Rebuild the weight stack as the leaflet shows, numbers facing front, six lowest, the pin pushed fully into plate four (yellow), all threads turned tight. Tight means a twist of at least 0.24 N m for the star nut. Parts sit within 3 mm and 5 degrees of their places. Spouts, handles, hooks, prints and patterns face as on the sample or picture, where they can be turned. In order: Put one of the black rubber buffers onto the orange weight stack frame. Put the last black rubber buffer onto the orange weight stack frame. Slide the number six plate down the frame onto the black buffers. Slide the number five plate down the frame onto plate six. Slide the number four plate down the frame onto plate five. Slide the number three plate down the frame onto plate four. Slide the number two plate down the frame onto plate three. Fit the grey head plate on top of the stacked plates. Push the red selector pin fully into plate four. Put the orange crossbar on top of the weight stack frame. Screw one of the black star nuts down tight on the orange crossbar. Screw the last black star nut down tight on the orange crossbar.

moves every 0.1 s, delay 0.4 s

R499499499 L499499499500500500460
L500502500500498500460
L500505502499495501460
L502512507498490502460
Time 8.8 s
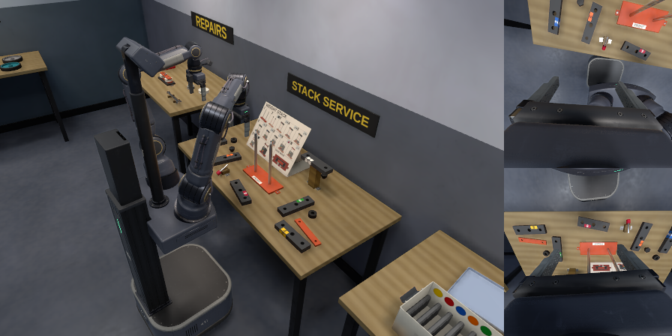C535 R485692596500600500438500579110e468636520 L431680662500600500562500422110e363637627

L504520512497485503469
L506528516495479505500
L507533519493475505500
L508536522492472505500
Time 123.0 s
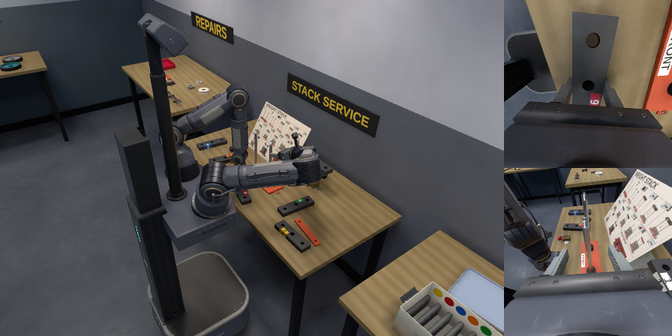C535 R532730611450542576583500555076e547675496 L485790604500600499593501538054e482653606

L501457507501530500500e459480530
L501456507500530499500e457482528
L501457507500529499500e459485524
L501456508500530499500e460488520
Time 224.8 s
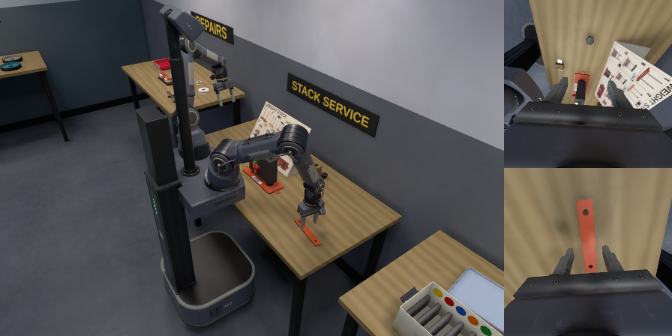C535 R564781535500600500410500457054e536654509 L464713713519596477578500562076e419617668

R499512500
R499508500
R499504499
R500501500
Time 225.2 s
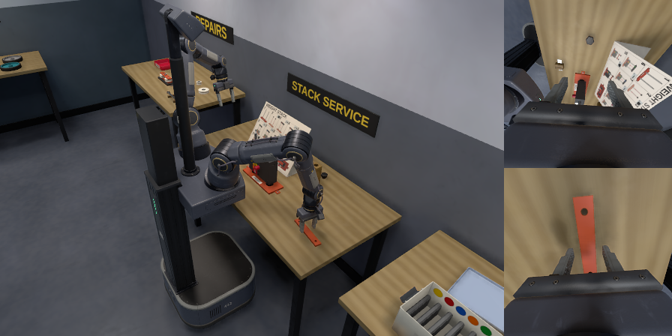C535 R563788535500600500410500457054e540659510 L464713713518596477578500562076e419617668

R500501500500500500468
hold
hold
hold
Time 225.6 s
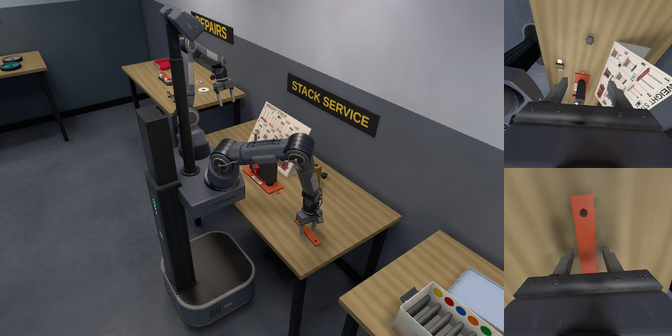C535 R563792535500600500410500457054e542662511 L464713713519596477578500562076e419617668

hold
R499501499
hold
hold
hold
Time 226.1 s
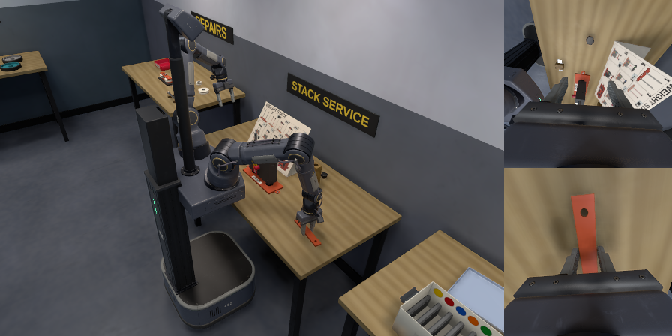C535 R563792535500600500410500457032e542662511 L464713713519596477578500562076e419617669

hold
R499493500
R499483501
R498469504
R494458509500499500500
R490453520
R486455530500498500500
R483456536500497500500
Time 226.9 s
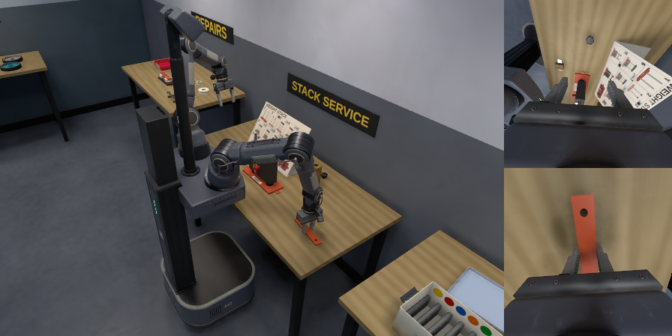C535 R564789535500600500410500457032e540660511 L464713713518596477578500562076e419617668

R482455537
R482457536500498500500
R483457536500498500500e480477511
R483457537500498500500
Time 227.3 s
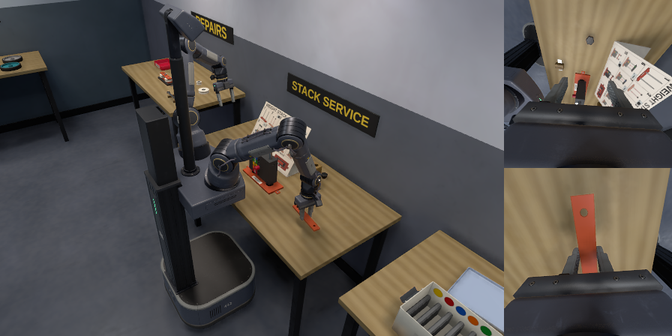C535 R560772543500600500410500456032e533646514 L464713713518596477578500562076e419617668

R483457537500498500500
R483458538500497500500
R483459538
R483458539501498500500
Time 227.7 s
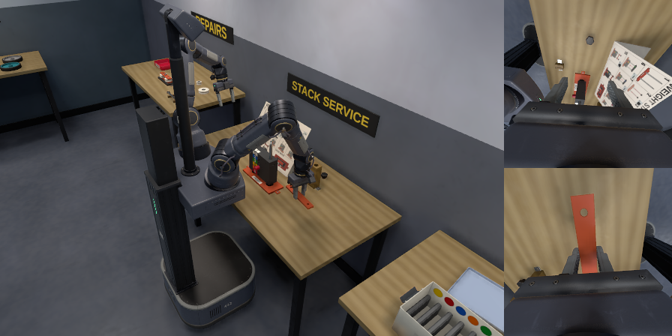C535 R553754558500600499412500453032e524633520 L464713713518596477578500562076e419617668

R483459540501498500500
R483460541500498500500
R483463542500498500500
R482469546
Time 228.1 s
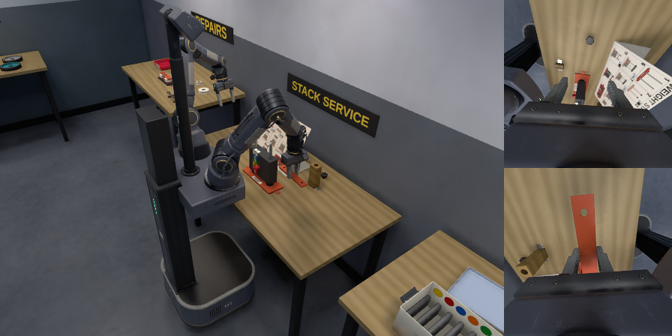C535 R546737574500600499413500450032e516625524 L464713713518596477578500562076e419617668

R480476549
R478486550500499500500
R475493550501498500500e526513534
R472498550
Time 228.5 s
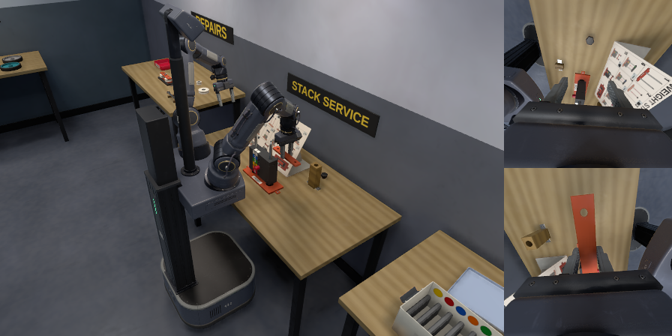C535 R539720591501600499415500448032e513622529 L464713713518596477578500562076e419617668

R470501549501499500500
R469503546500499500500
R472504540
R478503530
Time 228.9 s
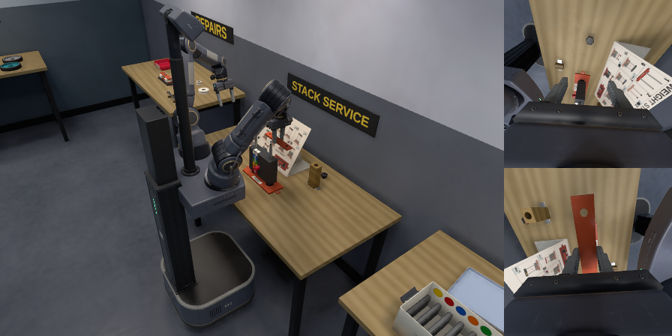C535 R530714612501600499416500446032e522625541 L464713713519596477578500562076e419617668

R486502519
R494500507
hold
hold
